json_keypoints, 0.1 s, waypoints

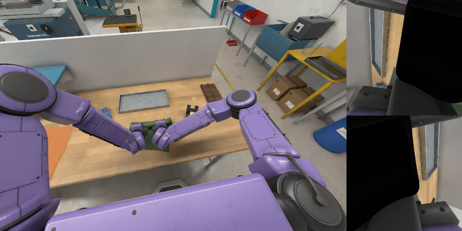R 489 -2 27, 76 0 -65, 65 0 76, 15. L 488 115 29, 76 0 -65, -65 0 -76, 16. Base. Head -10 55. Camera 121 -13 626, 56 -10 -82, -17 -98 0
{"right": {"points": [397.6, -2.1, 104.8, 478.1, -1.8, 14.2, 500.4, -1.7, 40.6]}, "left": {"points": [396.8, 114.9, 106.3, 476.7, 115.1, 14.9, 500.1, 115.2, 42.6]}, "base": [0.0, 0.0, 0.000], "head": [-0.173, 0.960]}

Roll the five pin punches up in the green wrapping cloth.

{"right": {"points": [397.3, -1.0, 105.3, 479.8, -0.7, 16.8, 498.9, -0.6, 39.7]}, "left": {"points": [396.7, 114.9, 105.5, 478.2, 115.0, 16.0, 498.9, 115.1, 40.6]}, "base": [-0.6, 0.0, 0.000], "head": [-0.167, 0.949]}
